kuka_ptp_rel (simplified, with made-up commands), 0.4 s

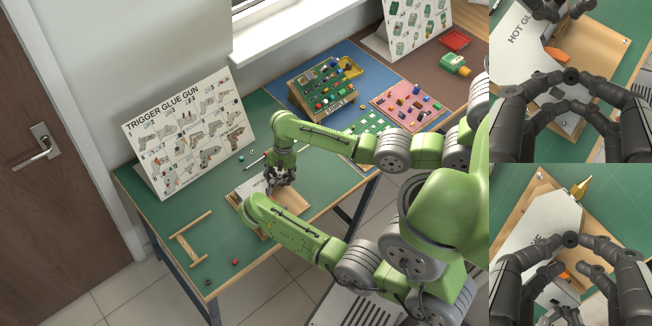R joints -16 -1 53 40 42 -114 -154, 516 -56 814, -3 7 -100, -88 -47 0, 16, tips 18 -16 147, 18 16 148, -18 14 147, -18 -14 147. L joints -2 -32 80 35 58 -89 36, 472 58 815, 14 -51 -85, -97 -25 -1, 14, tips 18 15 146, 18 -15 147, -18 -6 142, -18 6 142. Torso joints 745. Base. Camera 122 643 2009, 36 -46 -81, -80 -61 0

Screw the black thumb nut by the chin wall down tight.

R: PTP_REL {A1 -0.10, A2 -1.01, A3 3.97, A4 -4.58, A5 -4.46, A6 6.73, A7 45.38}
R: GRIP(0.0)
R: SET_thumb({thumb_x -0.1, thumb_y 9.3, thumb_z -4.5})
R: SET_index({index_x 0.0, index_y -10.6, index_z -6.0})
R: SET_middle({middle_x 0.0, middle_y -10.7, middle_z -5.5})
R: SET_ring({ring_x 0.0, ring_y 10.9, ring_z -5.2})
L: GRIP(0.0)
L: SET_index({index_x -0.5, index_y 0.4, index_z -1.0})
